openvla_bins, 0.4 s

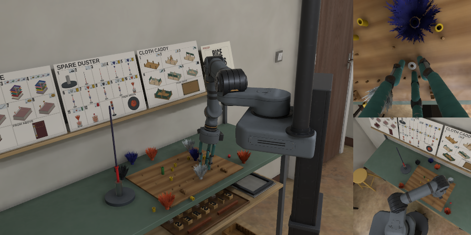R 149 249 1800, -11 95 31, 31 -26 91, 39. Base. Camera 888, -4 -94 -35

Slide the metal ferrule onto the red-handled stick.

128 129 129 128 128 128 39 128 128 128
